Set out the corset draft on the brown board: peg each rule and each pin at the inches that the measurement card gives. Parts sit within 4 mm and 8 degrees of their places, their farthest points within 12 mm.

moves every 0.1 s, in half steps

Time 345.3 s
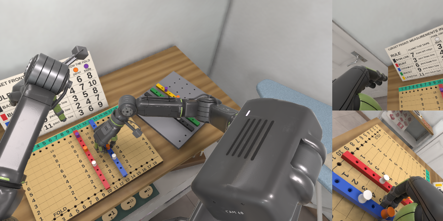C554 R458733371497600503418499442013t515532625i524560625m507560626r490542556l478542551e552686389 L430639351501600500585499447096t515512623i521394624m504394625r487393622l472396602e441612265

R503504499
R503506499
R502510496
R500512496
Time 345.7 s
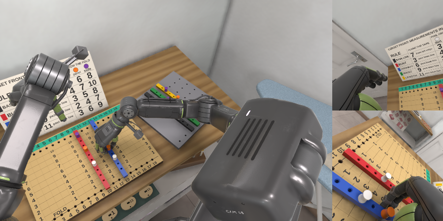C554 R458735371495600503418498442013t515532625i524560625m507560626r490542556l478542551e553687389 L430639351501600500585499447096t515512623i521394624m504394625r487393622l472396602e441612265

R499516497
R501518498
R503514499
hold
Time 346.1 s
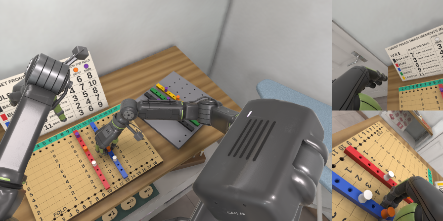C554 R458737371495600503418498442013t515532625i524560625m507560626r490542556l478542551e553687388 L430639351501600500585499447096t515512623i521394624m504394625r487393622l472396602e441612265

hold
R501510498t504528489i498487495m498486493r500501500
R501514498t504531487i498486495m498484492
Rt504532486i497485494
hold
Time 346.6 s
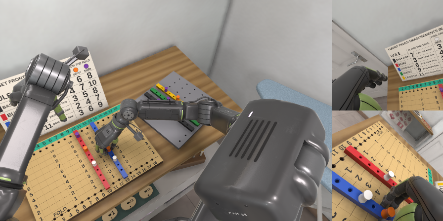C554 R458737371495600504418498442012t515533624i524560625m505560626r490543556l478542551e553687388 L431639351501600500585499447096t515512623i521394624m504394625r487393622l472396602e441612265

hold
R501512498t502517495i499492498m501492497
R501508498t501500500i501500500m500499500
R503504499t500498500i501502500m500502500
R503498499t500496500i500504500m499504500
